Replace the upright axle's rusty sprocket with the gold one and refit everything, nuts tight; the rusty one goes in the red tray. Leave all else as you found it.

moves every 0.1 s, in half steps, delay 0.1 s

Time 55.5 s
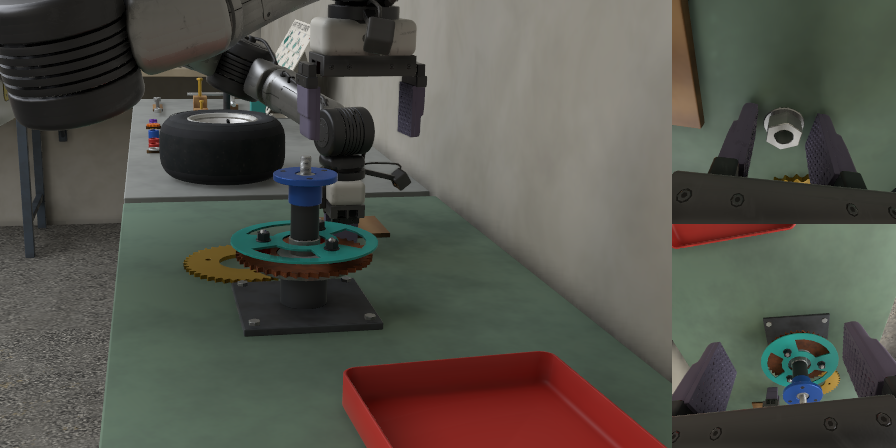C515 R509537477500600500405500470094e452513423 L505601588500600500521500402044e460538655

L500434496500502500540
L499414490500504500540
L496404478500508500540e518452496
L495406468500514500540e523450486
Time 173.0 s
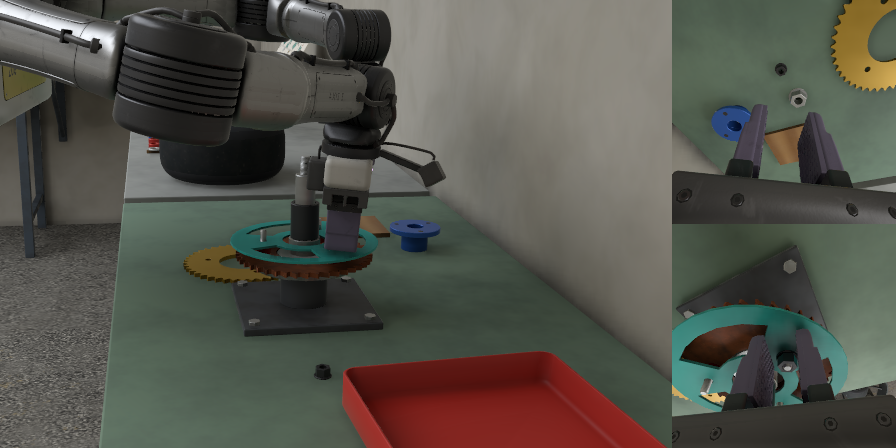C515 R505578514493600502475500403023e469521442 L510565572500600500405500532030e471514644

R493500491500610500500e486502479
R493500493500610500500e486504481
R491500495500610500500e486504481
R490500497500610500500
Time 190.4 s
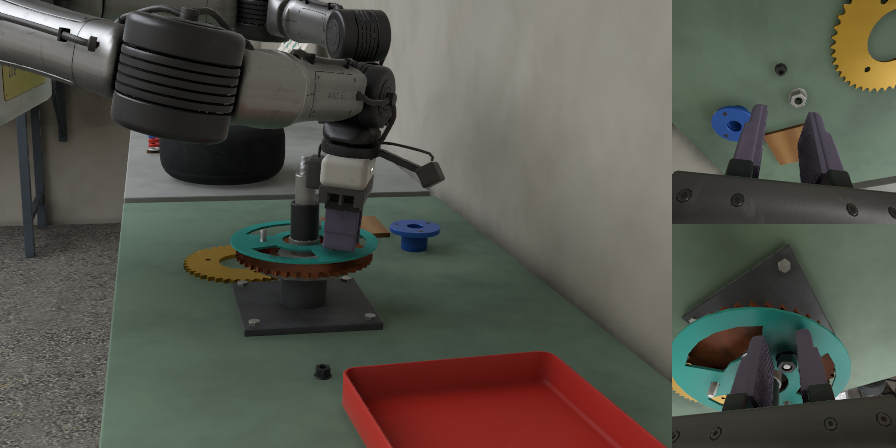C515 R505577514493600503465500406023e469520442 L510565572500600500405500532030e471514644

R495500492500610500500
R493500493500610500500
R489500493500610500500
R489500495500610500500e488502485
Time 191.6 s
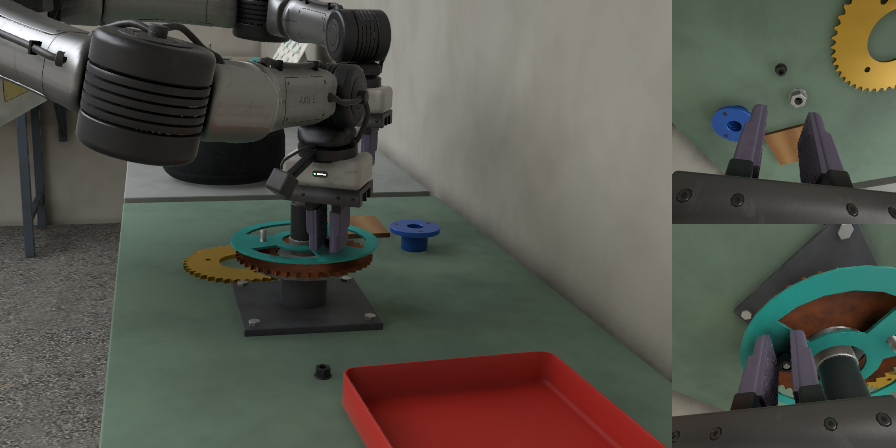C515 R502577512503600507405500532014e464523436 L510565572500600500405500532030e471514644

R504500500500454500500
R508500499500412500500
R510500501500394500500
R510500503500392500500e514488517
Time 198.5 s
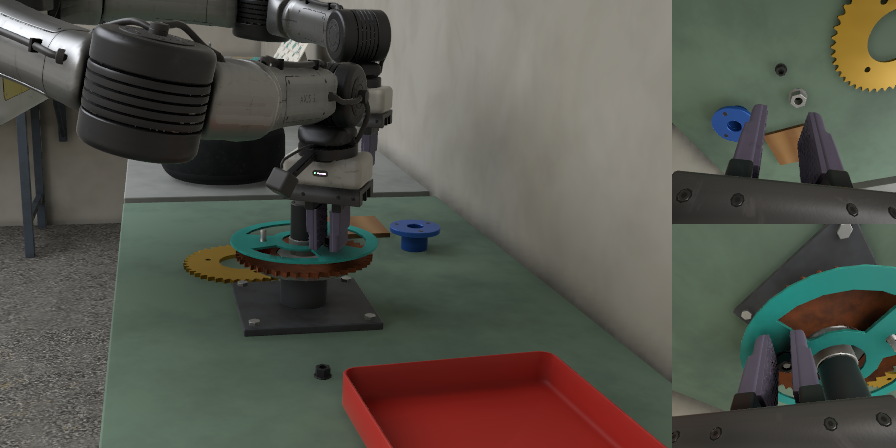C515 R502577512502600506405500533014e464523436 L510565572500600500405500532030e471514644

hold
R500500500500492500500
R504500500500454500500
R508500499500412500500
R510500501500394500500
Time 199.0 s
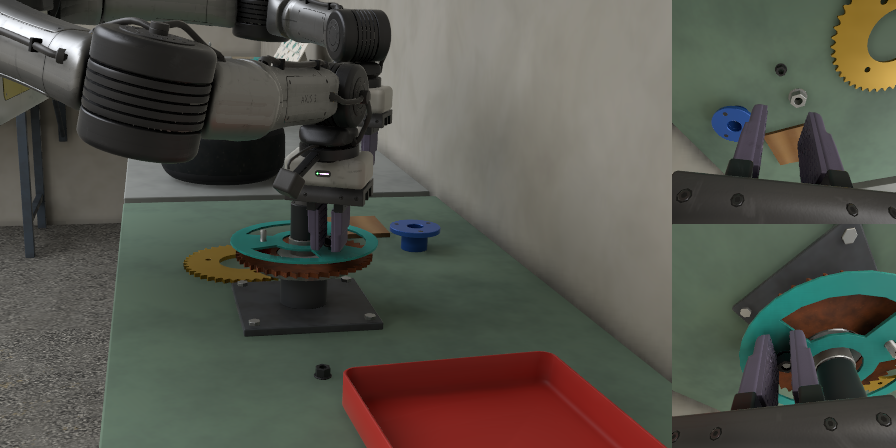C515 R502577512501600507400500509014e465522437 L510565572500600500405500532030e471514644

R510500503500390500500e511488511
R509500505500390500500e514486515
R509500507500390500500
R507500509500390500500
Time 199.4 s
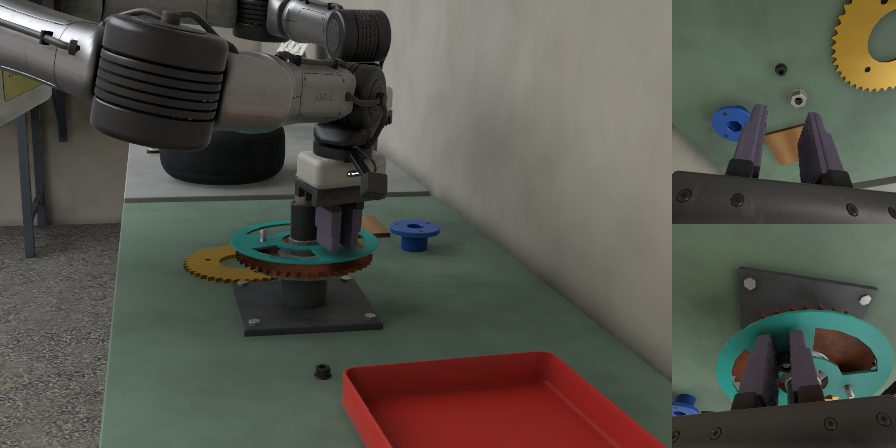C515 R505577513495600505426500432014e467520440 L510565572500600500405500532030e471514644

R505500512500390500500
R503500512500390500500
R501500510500398500510e512488515
R499500506500436500509
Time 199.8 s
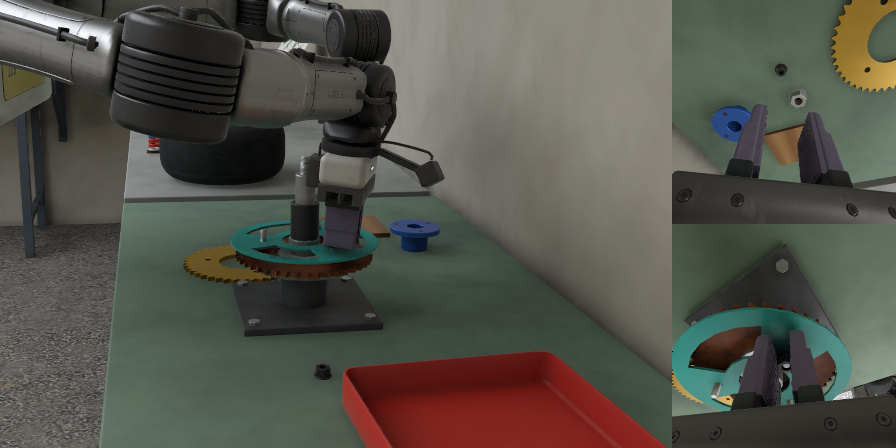C515 R506577515493600500501500400014e470519444 L510565572500600500405500532030e471514644

hold
R500500502
R500500500500506500500
R502500496500538500500
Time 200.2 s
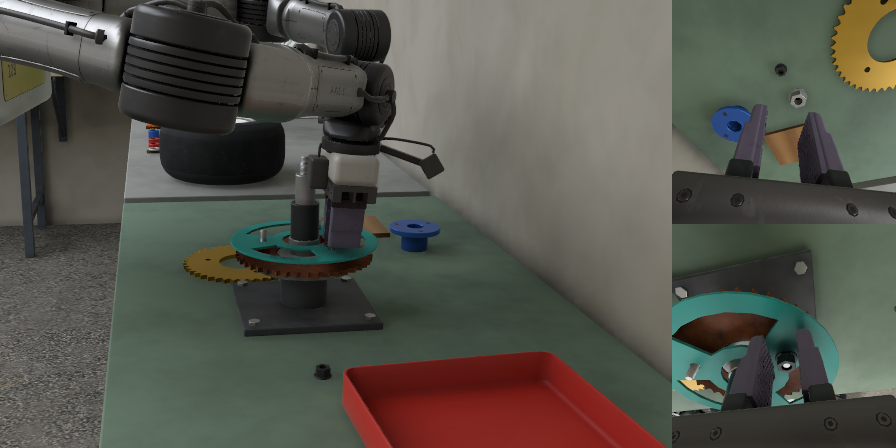C515 R505577516493600499519500402023e471519445 L510565572500600500405500532030e471514644

R501500492500574500500
R499500490500590500500
R497500490500592500500
R495500492500590500500e488502483
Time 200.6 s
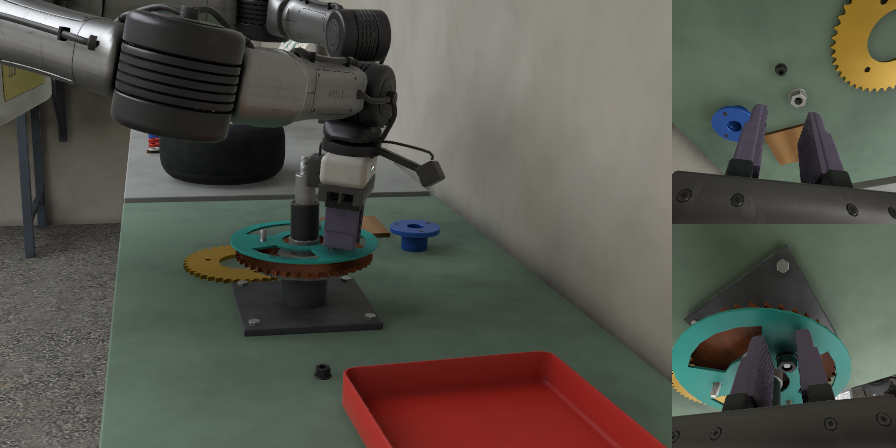C515 R505577514493600502465500406023e468520442 L510565572500600500405500532030e471514644

R495500492500584500484e490496485
R498500496500552500500
R498500498500518500500
hold
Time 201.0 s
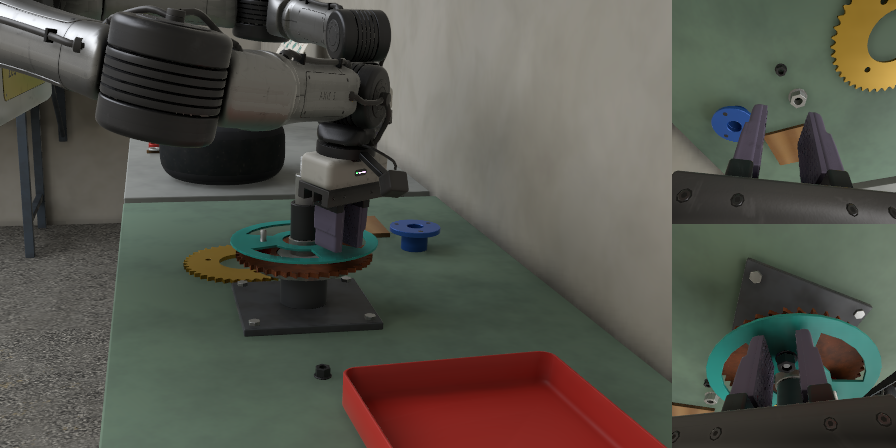C515 R505577513495600505425500434023e467520440 L510565572500600500405500532030e471514644

hold
R500500500500500500500
R500500500500494500500
R502500504500462500500
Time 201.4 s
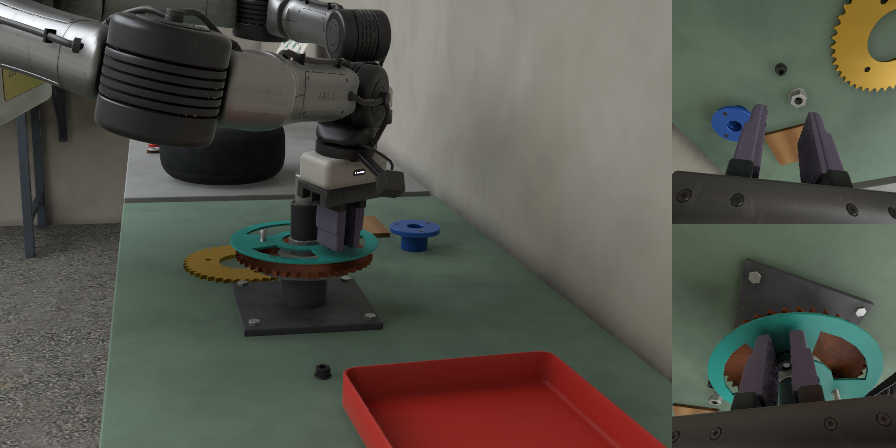C515 R505577513495600505425500434014e467520440 L510565572500600500405500532030e471514644

R505498506500426500500
R505498508500412500500
R503496510500410500500
R501496510500408500500
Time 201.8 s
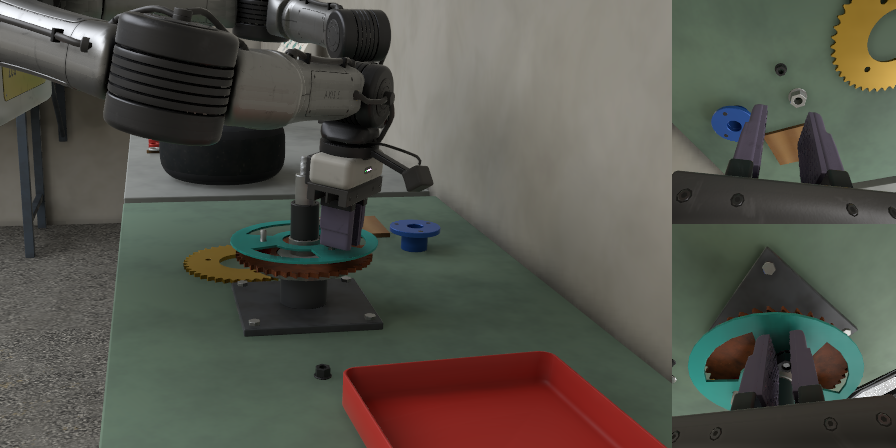C515 R505577514493600502470500405014e469520443 L510565572500600500405500532030e471514644

R501496508500414500500e512490517
R501498506500448500500e507490509
R500498502500482500500
R500500500
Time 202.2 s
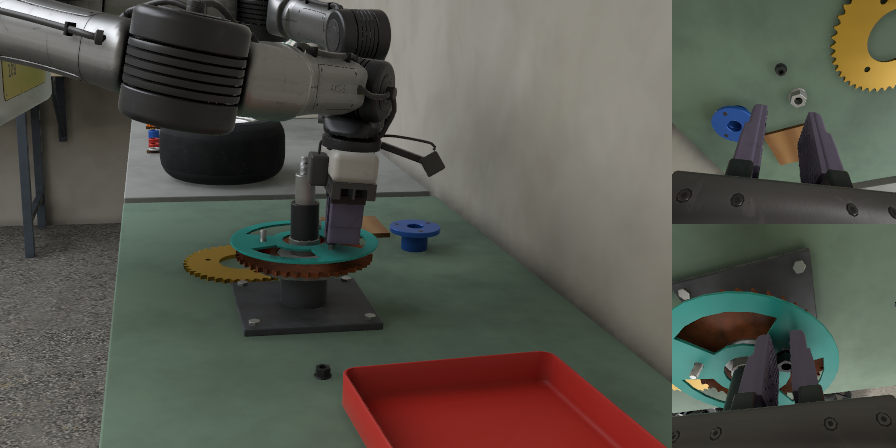C515 R505576516493600498519500402014e471518445 L510565572500600500405500532030e471514644

hold
R500498500
R500482500
R502466496500502500500
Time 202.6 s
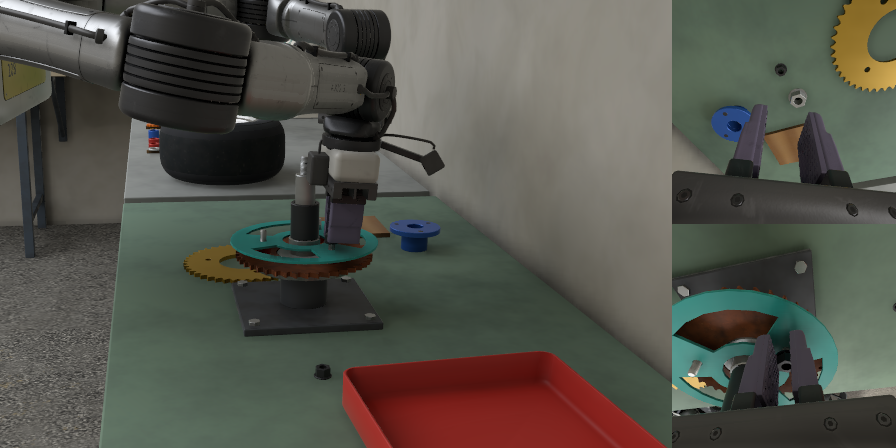C515 R505575516493600499519500402014e471518445 L510565572500600500405500532030e471514644

R508470477500510500500
R515488452500518500500
R525514429500526500500
R531538412500534500500
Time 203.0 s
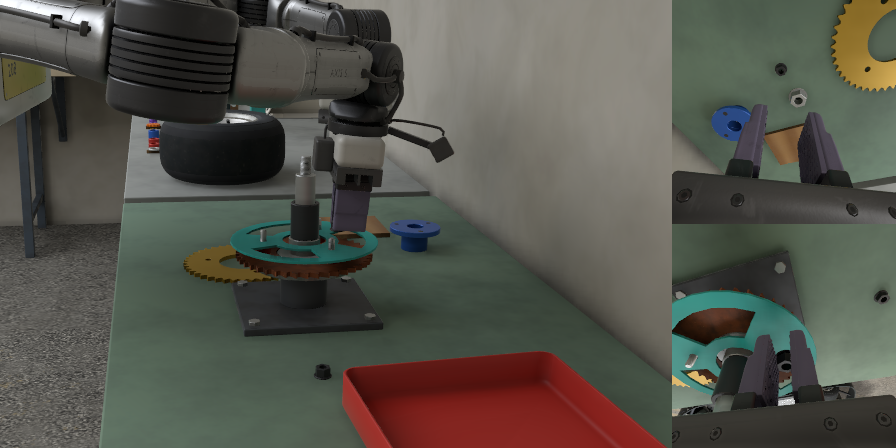C515 R509572506493600500507500400014e467516439 L510565572500600500405500532030e471514644

R532550402500538500500e465512457
R532552400500538500500
R532558406500536500500
R530566417500532500500
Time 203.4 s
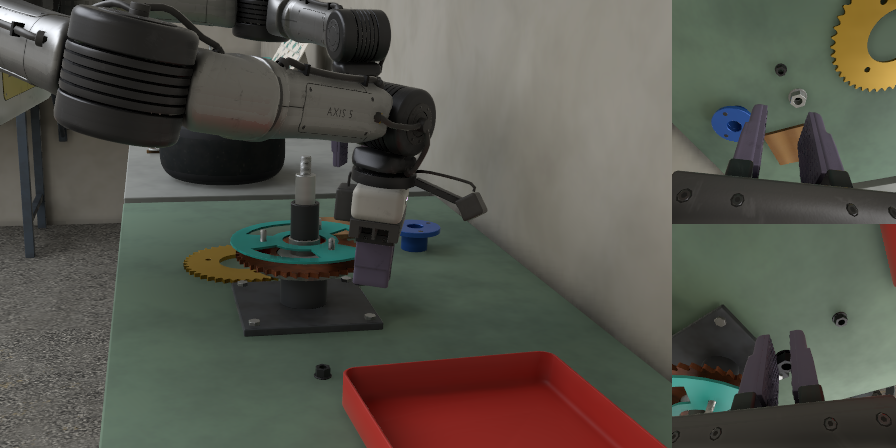C515 R516584485492600502479500402014e460520431 L510565572500600500405500532030e471514644

R520574444500522498500
R511578469500512498500
R505562487
R500536498
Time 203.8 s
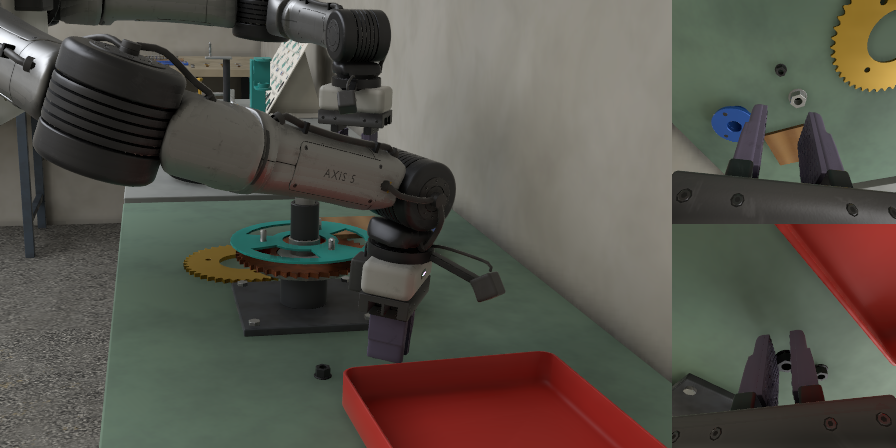C515 R519599476493600503468500405014e458527431 L509565572500600500405500532030e471514644

R500516500
R500508500498500500516
hold
R500502502500500500500
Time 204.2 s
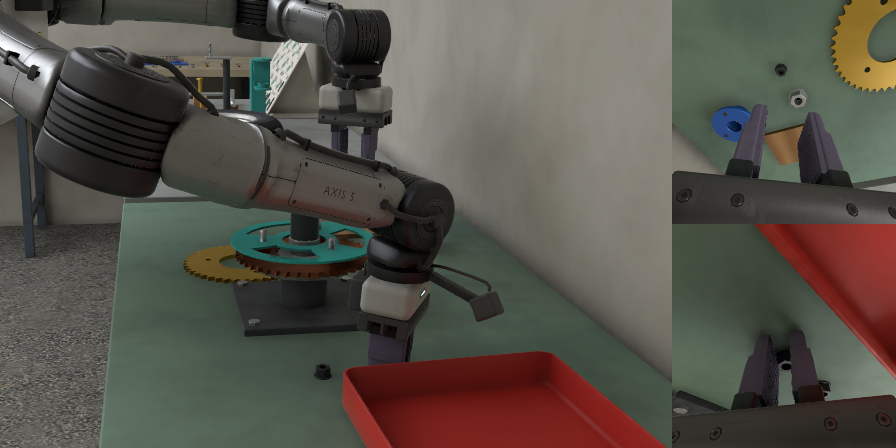C515 R519601476493600502468500405014e458528431 L510565572500600500405500532030e471514644

hold
hold
hold
hold
hold
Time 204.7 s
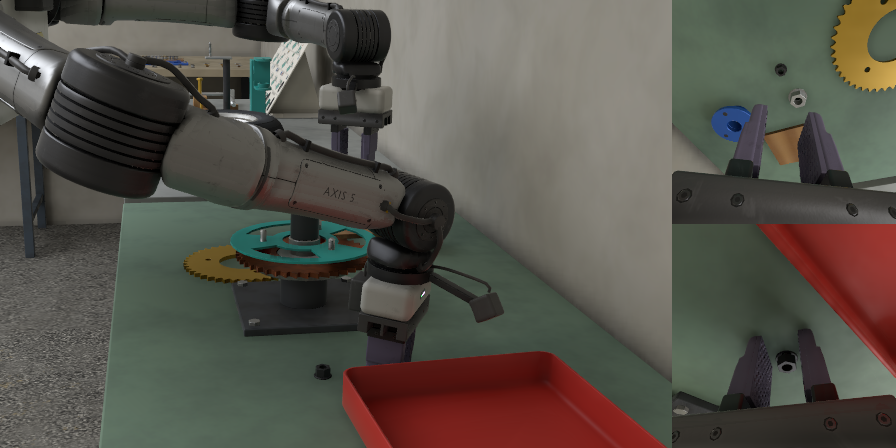C515 R519602476493600502468500405030e458528432 L510565572500600500405500532030e471514644

hold
hold
R500482500
R498462500500500500504e501474492
R494438505
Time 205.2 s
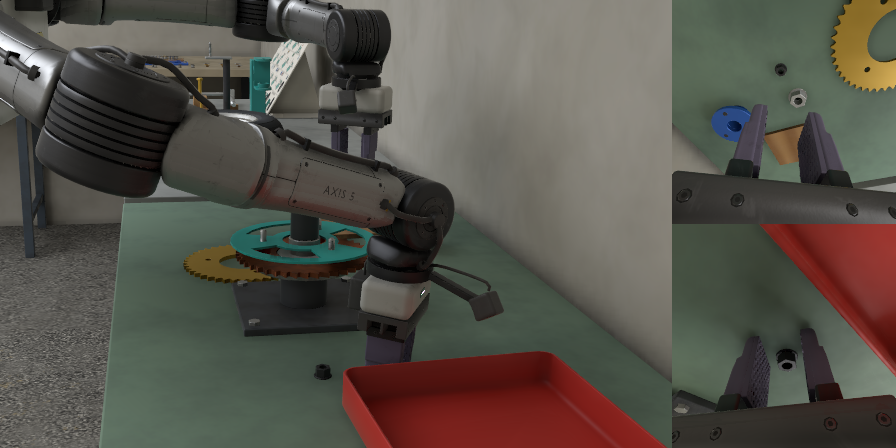C515 R519599476493600502468500405030e458525431 L509565572500600500405500532030e471514644

R487418513
R469416527500500498500
R452424543
R438442557498500498500
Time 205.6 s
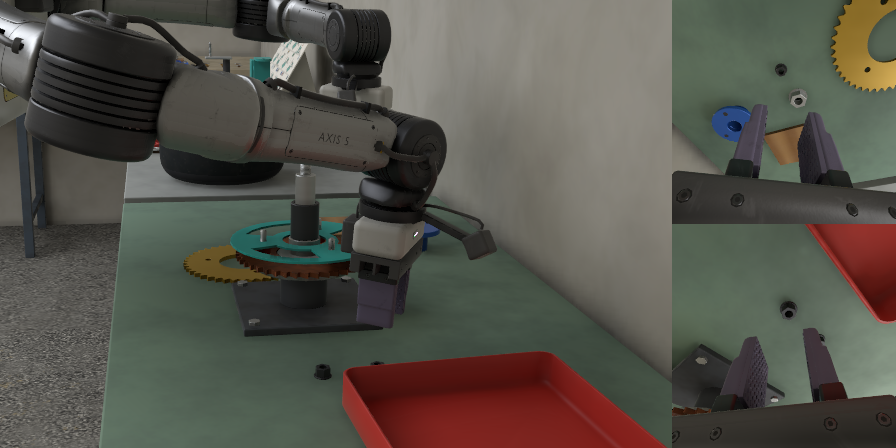C515 R514582481495600502468500405034e456518426 L510565572500600500405500532030e471514644

R426458566498500496500
R423466570500500496500
R423472568500500496500
R428480564500500496500e513492513
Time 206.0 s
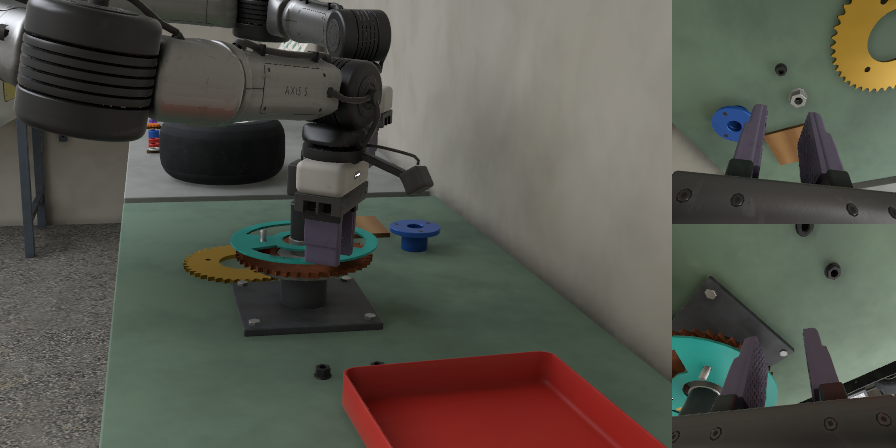C515 R498573495498600501468500405034e456516426 L510565572500600500405500532030e471514644

R438492557500500498500e518496518
R463520534
R487546511
R498544500
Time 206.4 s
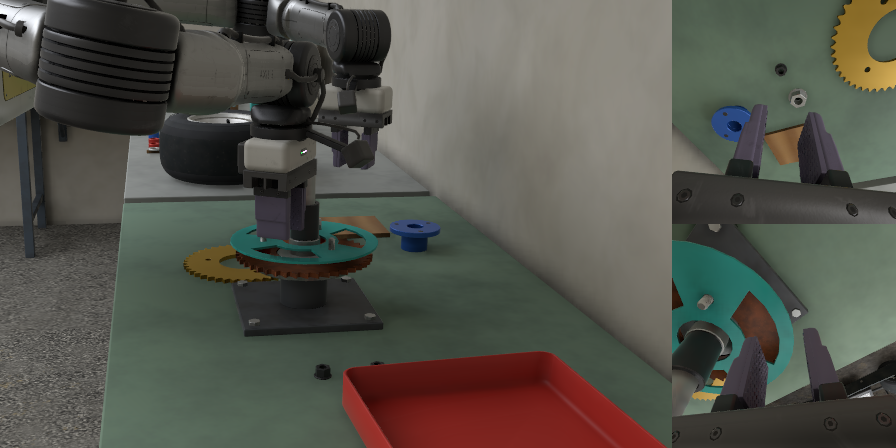C515 R487574505500600500468500405034e458518429 L510565572500600500405500532030e471514644

R500530500500500500500
R502516500
hold
hold
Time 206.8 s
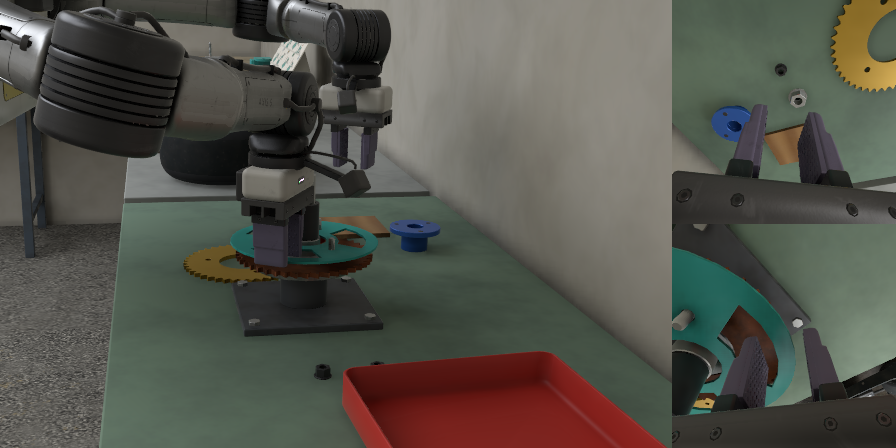C515 R487580505500600500468500405034e458520429 L510565572500600500405500532030e471514644

R500500500
hold
hold
R500500500500500500475
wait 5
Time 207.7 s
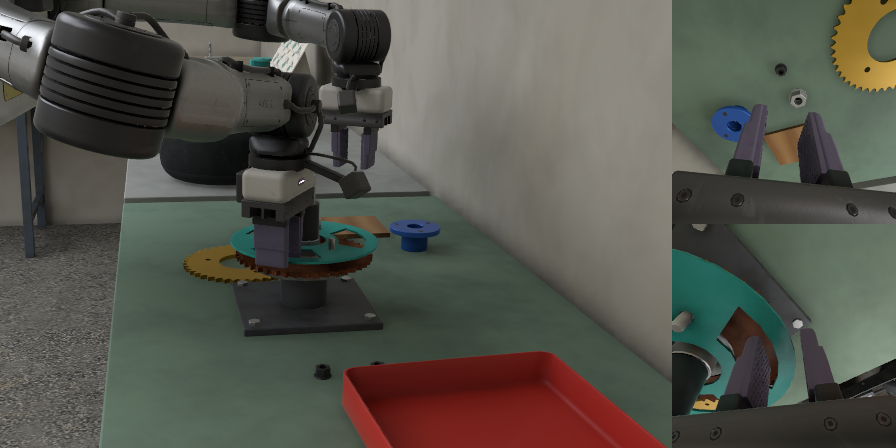C515 R487580505500600500468500405021e458520429 L510565572500600500405500532030e471514644

hold
hold
R500490500
R500472500
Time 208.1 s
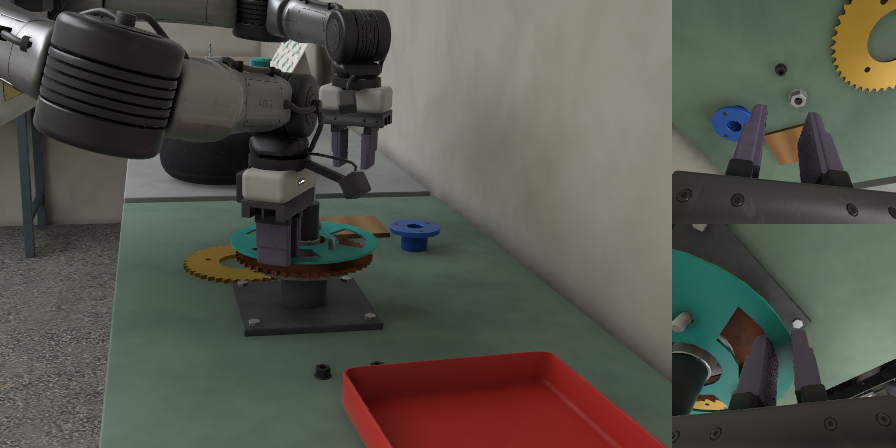C515 R487580505500600500468500405017e458520429 L510565572500600500405500532030e471514644

R500446500
R500422500
R502408500
R506404497500502500500e502452500
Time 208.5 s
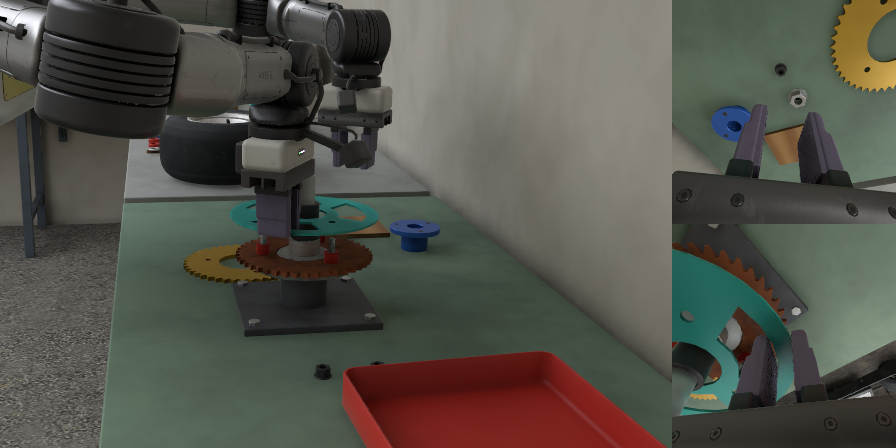C515 R487566505500600500468500405017e458513428 L510565572500600500405500532030e471514644

R517408492500506500500e502452498
R535412484500510500500e500458500
R555438472500518500500e500474502
R578476462500526500500e500488500
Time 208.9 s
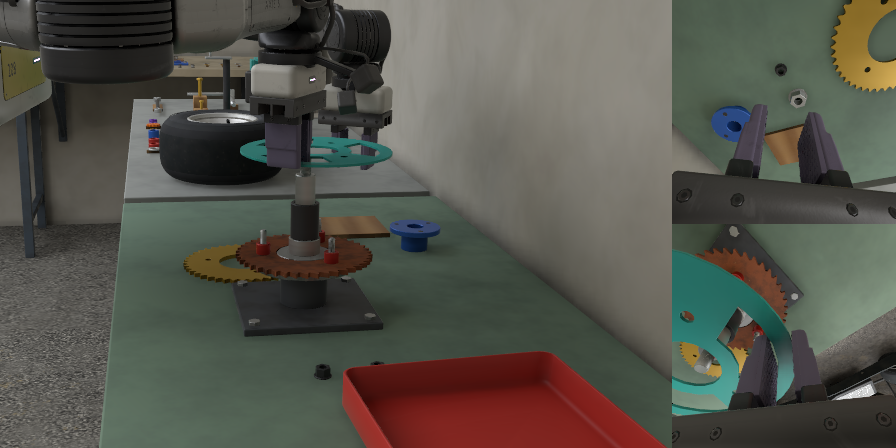C515 R493546502500600500462500407017e458504428 L509565572500600500405500532030e471514644

R590516456500530500500
R590542458500530500500
R586560459500528498500
R580570462500526498500
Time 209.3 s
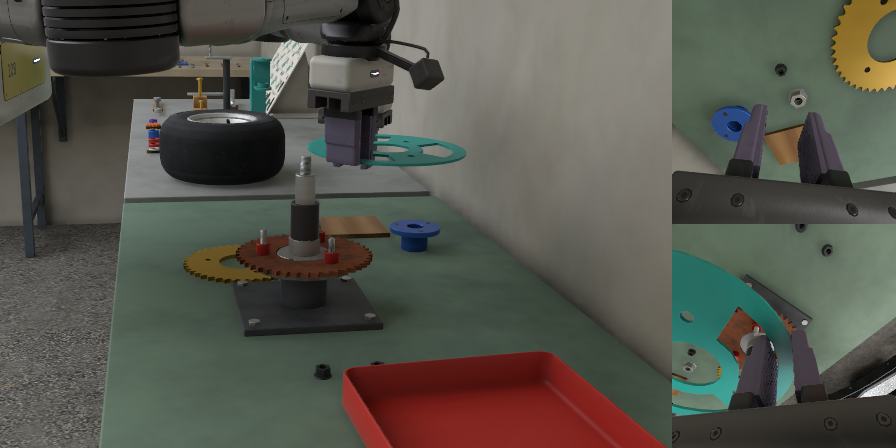C515 R512551493499600500442500418017e460508430 L510565572500600500405500532030e471514644

R573580464500522498500
R563588469500520498500
R550590477500516498500e516532522
R540594482500512498500
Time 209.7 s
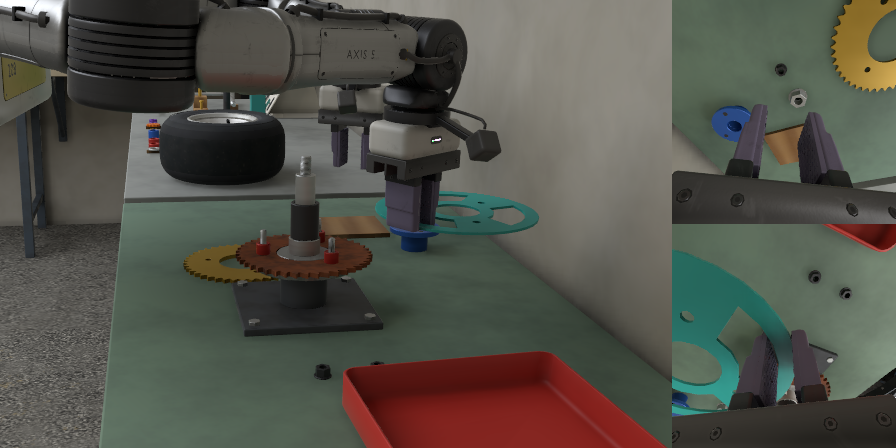C515 R527568485499600501429500429017e464515435 L510565572500600500405500532030e471514644

R529594487500510498500
R517596492
R510592495500504498500
R504588500
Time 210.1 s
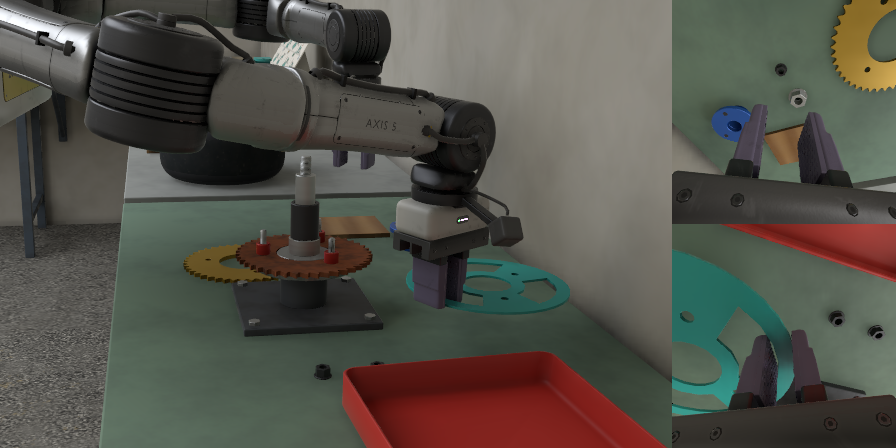C515 R532588482499600501425500434017e466525439 L510565572500600500405500532030e471514644

R502572500
R500546500
R500524500e505504508
R500510500e507496505
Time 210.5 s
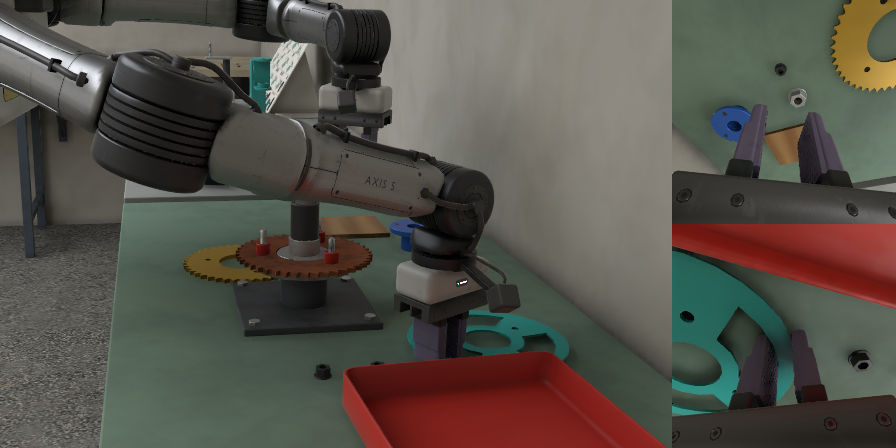C515 R533602482500600500425500434017e467530442 L509565572500600500405500532030e471514644

R502502500500500500517e500502502
Re500506502
hold
hold
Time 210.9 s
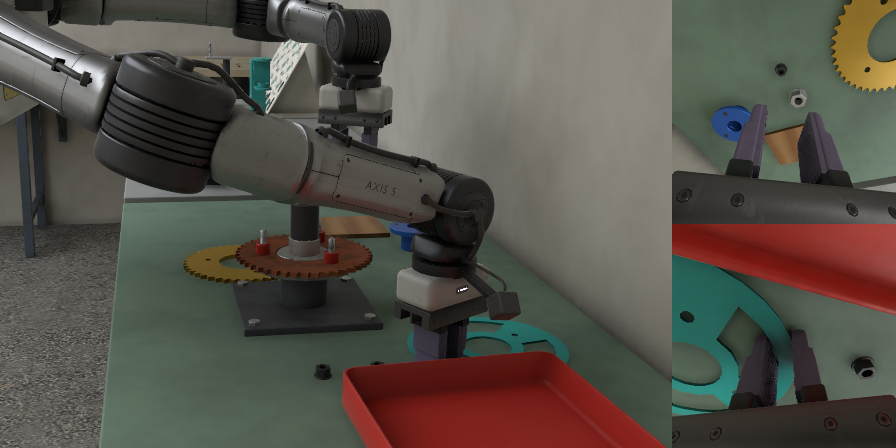C515 R533602482500600500425500434018e467530442 L510565572500600500405500532030e471514644

hold
hold
hold
hold
R498484498
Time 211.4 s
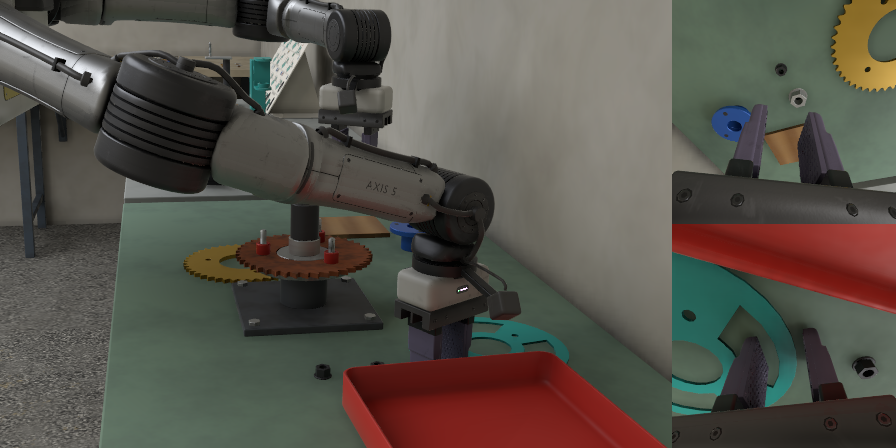C515 R533602482500600500425500434034e467530442 L510565572500600500405500532030e471514644

R496462500500502500496
R487434513500510500500
R475418527502520502500
R456426545502532502500e492466479
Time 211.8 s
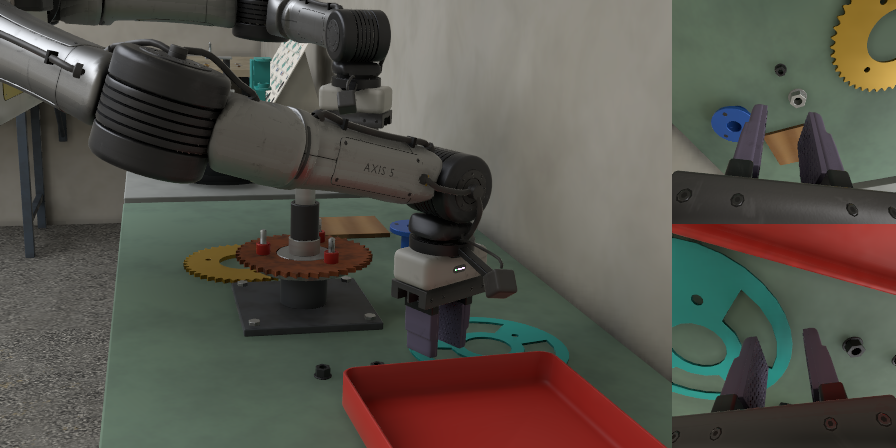C515 R531592484500600500421500438033e465524439 L510565572500600500405500532030e471514644

R438442557502544504500e492474483
R430452566504550504500e495482488
R431454568506552503500e495486490
R431456568506550501500e500486496
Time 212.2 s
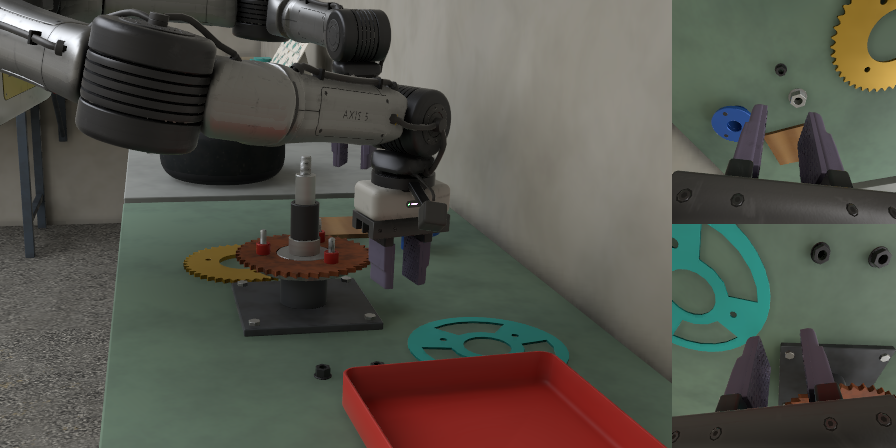C515 R518579497499600503405500468030e464520435 L510565572500600500405500532030e471514644

R434460563504548502500e504490504
R443474556504542502500
R455494547504534502500
R473528527502520502500
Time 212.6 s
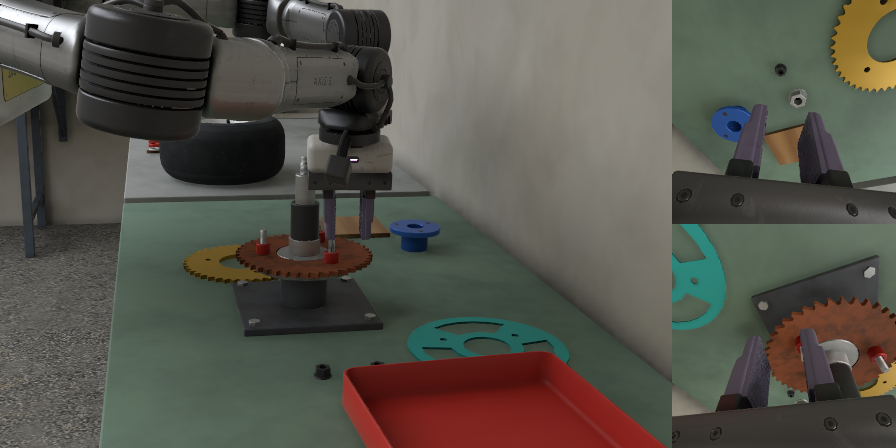C515 R505572510501600506400501501030e465519436 L510565572500600500405500532030e471514644

R491554509
R498552500
R500534500
R502516500
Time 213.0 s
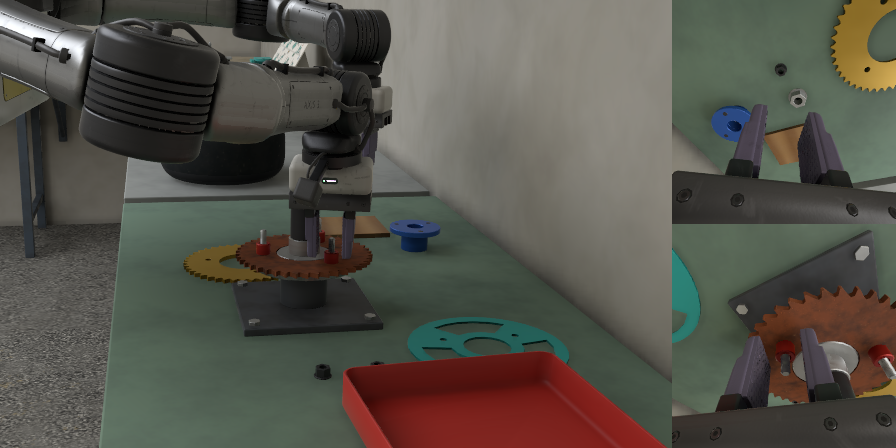C515 R502581512500600507400500507030e465524437 L509565572500600500405500532030e471514644

R502506500500500500479
hold
hold
hold
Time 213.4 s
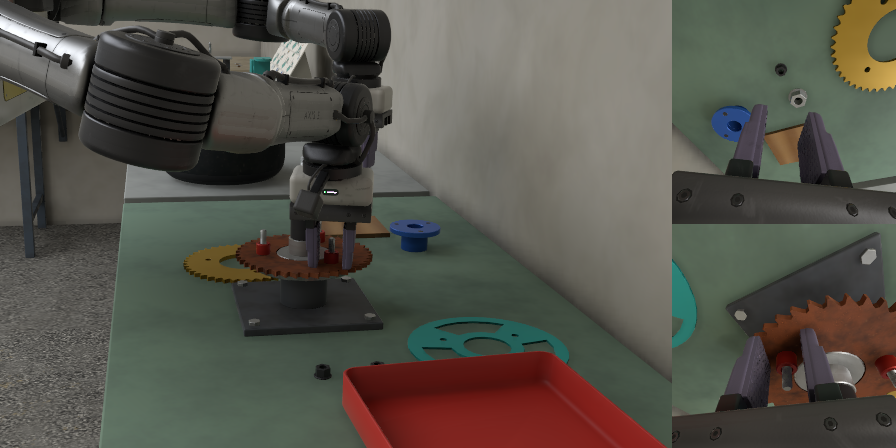C515 R502583512500600507400500507030e465524437 L510565572500600500405500532030e471514644

hold
hold
hold
hold
R500480500
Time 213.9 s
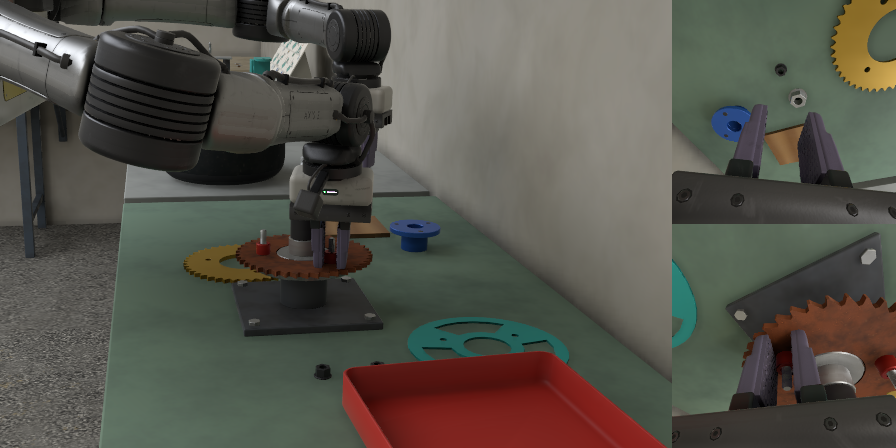C515 R502582512500600507400500507016e465524437 L510565572500600500405500532030e471514644

R500460500
R500444500
R497442494
R485472469e479478468
